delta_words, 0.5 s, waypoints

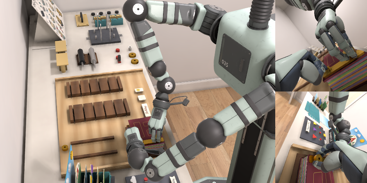R 84 1002 1035, 0 100 0, -39 0 -92, 17, tips 14 25 104, 20 54 105, 6 56 105, -8 35 49. L 2 1012 1039, 8 80 60, 31 55 -77, 0, tips 18 -37 68, 15 -35 102, 5 -36 63, -8 -34 56. Base. Camera 1087, 0 60 80, 100 -1 0

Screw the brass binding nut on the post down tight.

R left 1 down 1 near 1 cw 27 close 14t499511496i499494498m499492497r500501498 L right 1 down 4 near 1 tipaway 0t501500500i502508496m500500500r500500499 B500500500
